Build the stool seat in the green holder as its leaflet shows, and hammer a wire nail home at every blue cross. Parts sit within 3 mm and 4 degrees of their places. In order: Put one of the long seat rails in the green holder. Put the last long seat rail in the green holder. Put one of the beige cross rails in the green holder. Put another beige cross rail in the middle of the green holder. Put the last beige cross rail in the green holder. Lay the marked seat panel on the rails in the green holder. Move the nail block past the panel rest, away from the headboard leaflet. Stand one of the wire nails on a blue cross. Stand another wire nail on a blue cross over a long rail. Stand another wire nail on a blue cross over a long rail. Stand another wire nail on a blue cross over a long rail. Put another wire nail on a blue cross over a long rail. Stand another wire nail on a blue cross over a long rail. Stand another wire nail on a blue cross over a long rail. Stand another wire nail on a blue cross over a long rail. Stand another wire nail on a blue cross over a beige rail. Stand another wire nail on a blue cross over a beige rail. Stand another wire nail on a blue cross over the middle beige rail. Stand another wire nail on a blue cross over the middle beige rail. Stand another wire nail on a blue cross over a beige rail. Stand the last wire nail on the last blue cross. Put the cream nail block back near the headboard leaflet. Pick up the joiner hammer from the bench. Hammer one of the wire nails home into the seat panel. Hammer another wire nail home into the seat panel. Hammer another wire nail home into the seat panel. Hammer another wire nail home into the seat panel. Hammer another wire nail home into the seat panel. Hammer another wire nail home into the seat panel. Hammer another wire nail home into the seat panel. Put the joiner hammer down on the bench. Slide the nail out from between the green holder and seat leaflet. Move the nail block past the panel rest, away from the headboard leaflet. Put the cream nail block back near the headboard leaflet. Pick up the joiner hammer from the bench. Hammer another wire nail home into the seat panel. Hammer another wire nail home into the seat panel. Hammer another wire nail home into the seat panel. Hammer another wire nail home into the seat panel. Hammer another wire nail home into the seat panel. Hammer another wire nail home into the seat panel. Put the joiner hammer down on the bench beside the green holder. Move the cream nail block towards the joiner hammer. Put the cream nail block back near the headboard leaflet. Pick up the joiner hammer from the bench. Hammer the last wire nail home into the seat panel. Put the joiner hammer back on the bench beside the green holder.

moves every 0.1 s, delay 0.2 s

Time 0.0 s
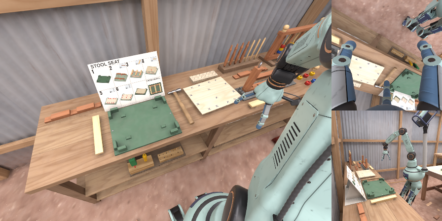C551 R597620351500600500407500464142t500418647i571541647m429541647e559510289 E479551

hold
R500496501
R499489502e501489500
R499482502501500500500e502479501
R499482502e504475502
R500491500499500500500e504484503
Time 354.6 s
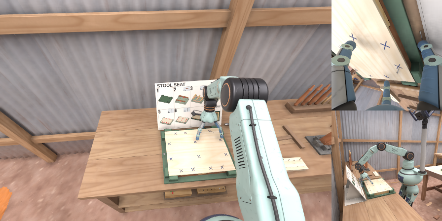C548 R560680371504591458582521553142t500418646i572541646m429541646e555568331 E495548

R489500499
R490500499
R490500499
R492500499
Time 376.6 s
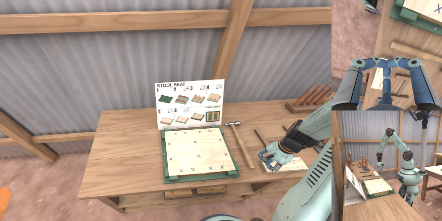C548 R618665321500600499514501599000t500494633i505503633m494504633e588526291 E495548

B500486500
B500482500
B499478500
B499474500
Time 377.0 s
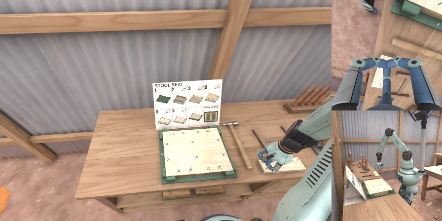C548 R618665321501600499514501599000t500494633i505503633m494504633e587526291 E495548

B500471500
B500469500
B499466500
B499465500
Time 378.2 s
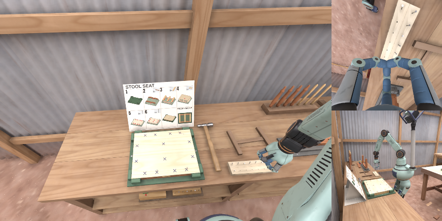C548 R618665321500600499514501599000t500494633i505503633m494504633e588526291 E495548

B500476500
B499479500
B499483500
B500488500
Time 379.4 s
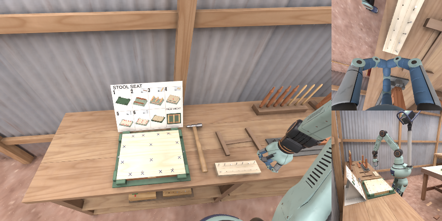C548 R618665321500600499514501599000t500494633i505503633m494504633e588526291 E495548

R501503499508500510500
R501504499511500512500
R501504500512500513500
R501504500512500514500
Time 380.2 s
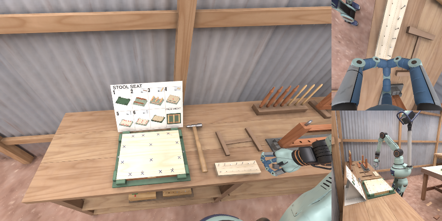C548 R618667321471593523516482597000t500494633i505503633m494504633e602531286 E495548

R501505499512500514500
R501505499512500514500
R501505499512500514500
R500506499512500514500
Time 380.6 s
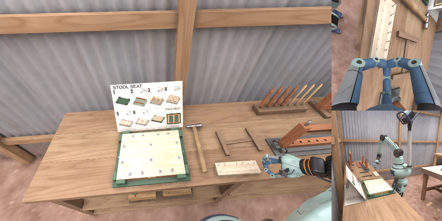C548 R618669321451577540523467591000t500494633i505503633m494503632e614540283 E495548

R500506499512500514500m505498497
R500506499512500515500
R500506500512501515500
R500506500512501514500
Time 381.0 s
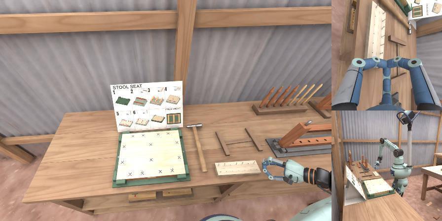C548 R617671321436557552531457585000t500494633i505503633m494504632e625552280 E495548

R500506500512500514500
R500506500512500514500
R500505500511501513500
R500505499510501511500
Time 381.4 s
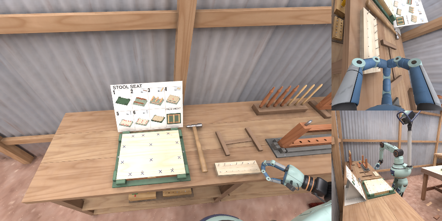C548 R617673321426531560541450576000t500494633i505503633m494504632e634569278 E495548

R499508499507500508500
R499512500504500505500
R500513501
R500512500
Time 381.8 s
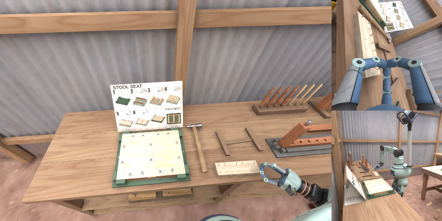C548 R617675321423513563549448570000t500494633i505503633m494504633e638583277 E495548

R500507500
hold
hold
hold
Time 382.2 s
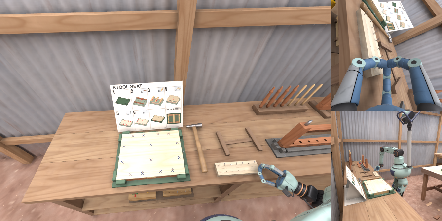C548 R617679321423511563550448569000t500494633i505503633m494504633e639589277 E495548

hold
R499503499
R498505499
R498505499
R499504500
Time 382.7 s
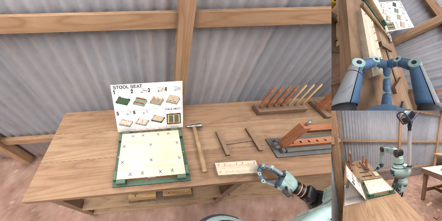C548 R617680321423511563550448569000t500494633i505503633m494504633e639589277 E495548

hold
hold
hold
hold
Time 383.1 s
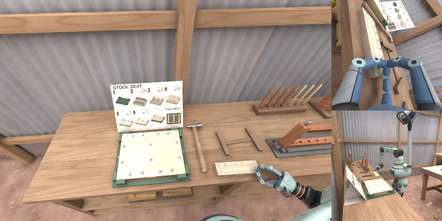C548 R616681321423511563550448569000t500494633i506503633m494504633e639591277 E495548

hold
hold
hold
R500500501i493497495
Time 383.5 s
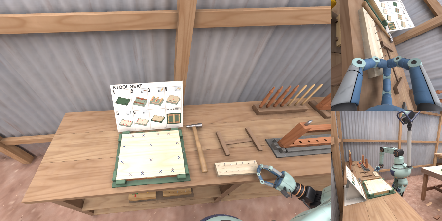C548 R616681321424512563550448569000t500494633i506503633m494504633e639591277 E495548

R499500501
R499501501
R499501501
R500500501
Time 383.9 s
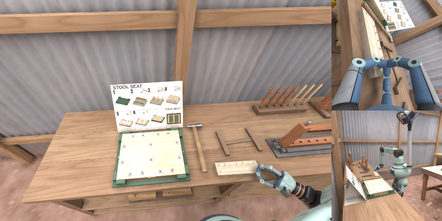C548 R616681321423512563550448569000t500494633i506503633m494504633e639591278 E495548

hold
hold
hold
hold
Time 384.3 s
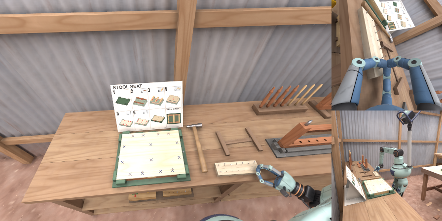C548 R616681322423512563550448569000t500494633i506503633m494504633e639591278 E495548

hold
hold
Rt500503498i495497496m504497497
R499501501i496497497
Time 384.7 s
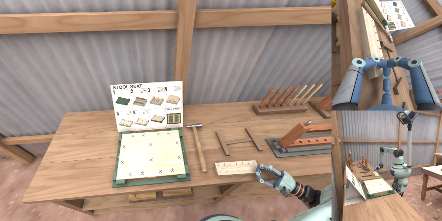C548 R616681322424512563550448569000t500494633i506503633m493504633e639591278 E495548

hold
hold
hold
hold
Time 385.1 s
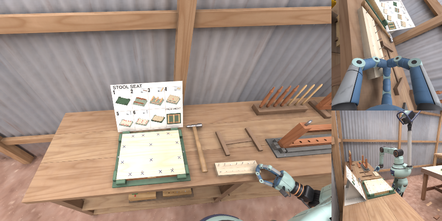C548 R615682322423512563550448569000t500494633i506503633m493504633e639591278 E495548

hold
hold
hold
hold
Ri495498496
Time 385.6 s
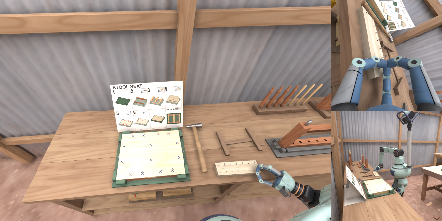C548 R615682322423512563550448569000t500494633i506503633m493504633e639591278 E495548

hold
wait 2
R501500501
hold
hold
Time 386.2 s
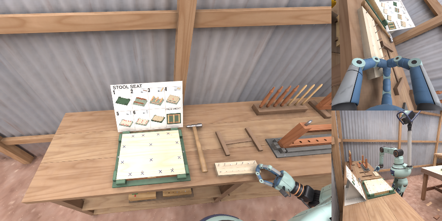C548 R615682322423512563550448569000t500494633i506503633m493504633e639591278 E495548

R500501500
hold
hold
hold
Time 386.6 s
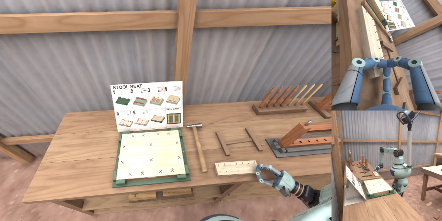C548 R616682322423512563550448569000t500494633i506503633m493504633e639591278 E495548

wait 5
R500501499
hold
R500502500
hold
hold
hold
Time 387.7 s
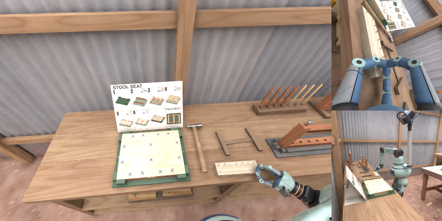C548 R616682322424512563550448569000t500494633i506503633m493504633e639592278 E495548

hold
hold
hold
hold
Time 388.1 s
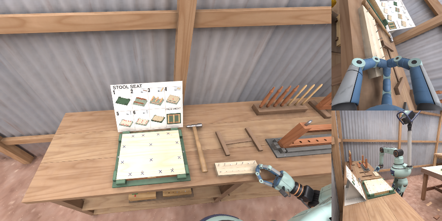C548 R616682322423512563550448569000t500494633i506503633m493504633e639592278 E495548

hold
R501501499
hold
R501501499
R501501499
hold
